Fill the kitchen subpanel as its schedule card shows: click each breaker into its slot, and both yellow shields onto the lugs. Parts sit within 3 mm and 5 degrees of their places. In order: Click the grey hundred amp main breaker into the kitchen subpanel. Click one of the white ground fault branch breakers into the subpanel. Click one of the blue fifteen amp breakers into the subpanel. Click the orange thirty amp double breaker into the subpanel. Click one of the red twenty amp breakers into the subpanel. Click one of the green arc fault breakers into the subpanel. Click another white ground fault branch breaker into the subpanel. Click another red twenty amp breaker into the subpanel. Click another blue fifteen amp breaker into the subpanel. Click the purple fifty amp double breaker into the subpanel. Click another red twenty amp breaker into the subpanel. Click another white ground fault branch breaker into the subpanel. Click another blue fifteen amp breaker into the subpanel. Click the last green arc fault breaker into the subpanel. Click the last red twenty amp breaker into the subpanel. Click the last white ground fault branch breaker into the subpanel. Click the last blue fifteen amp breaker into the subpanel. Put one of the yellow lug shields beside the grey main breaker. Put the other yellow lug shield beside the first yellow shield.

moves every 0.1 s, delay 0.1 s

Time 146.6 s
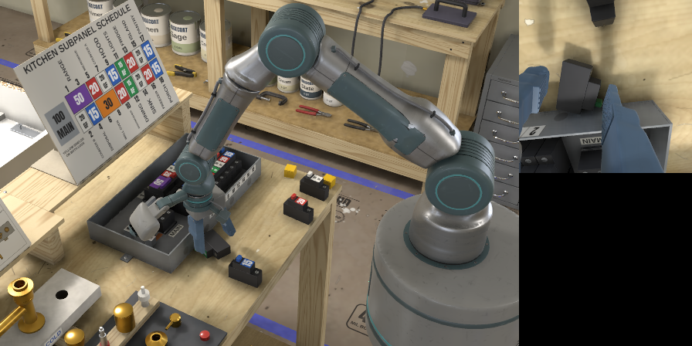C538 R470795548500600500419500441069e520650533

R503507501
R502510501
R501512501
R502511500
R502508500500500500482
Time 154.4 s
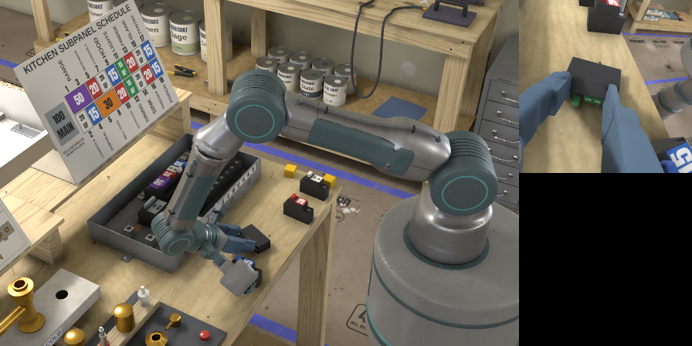C538 R499798553564561547558500419045e504676519

hold
hold
R502492501
R502485501500498502500
R502480503500496506500
R502480503499493511500
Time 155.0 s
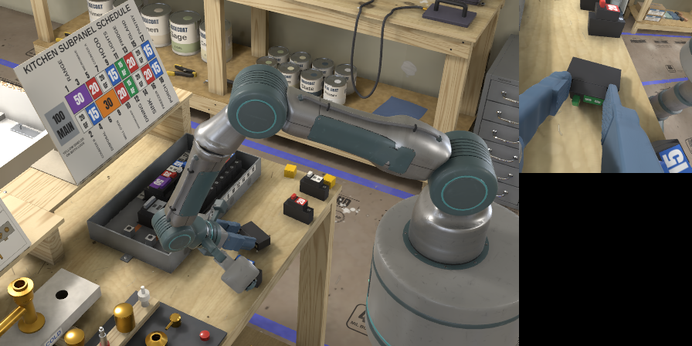C538 R499795554562562548560502420045e505673519

R502484505498488514500
R502487505496483515500
R502491505493480514500
R501493504490479513500
R502496503487483514500
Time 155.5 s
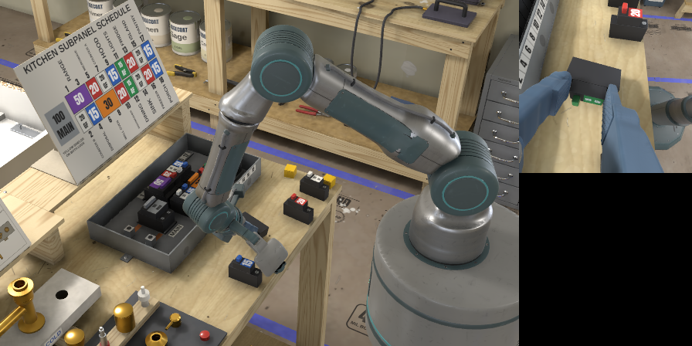C538 R500789556531578555577513438045e515653517

R502497502486487514500
R503497502484491514500
R503498502483493514500
R504499502481495514500
R504499502480496513500
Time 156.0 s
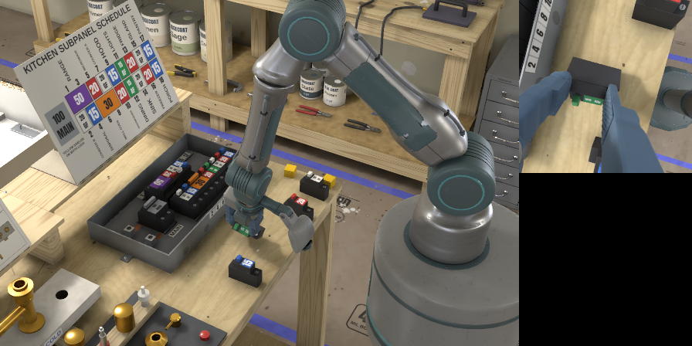C538 R501788557500594535585519450045e528638526

R505499501480498512500
R504499501480499511500
R504500500479499510500
R505500501478498510500
R507499500477498509500
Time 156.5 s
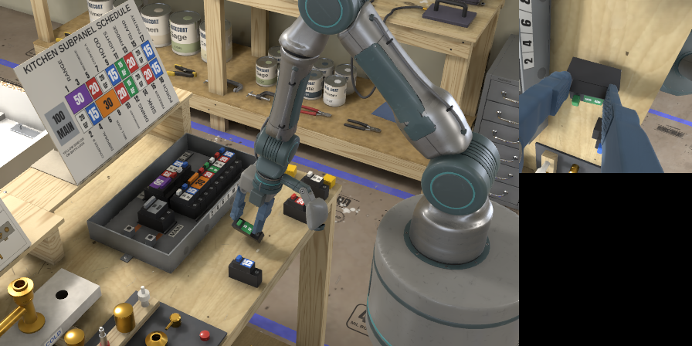C538 R502788557480598499583517447045e538634542

R506498501478499509500
R505499500479497508500
R504500499479496506500
R504500499481495503500
R504501500484495502500
